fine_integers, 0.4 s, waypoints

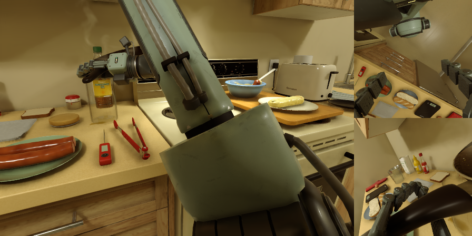R 600 -529 192, 97 23 -10, 13 -81 -58, 30. L 330 6 360, 0 0 -100, 0 100 0, 116. Camera 105 -88 253, 36 -87 -33, -93 -38 0
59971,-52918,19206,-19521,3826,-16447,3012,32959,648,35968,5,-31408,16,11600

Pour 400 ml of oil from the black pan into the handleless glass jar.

59917,-52880,19493,-20143,3350,-16809,2436,32824,801,36015,5,-31422,40,11600
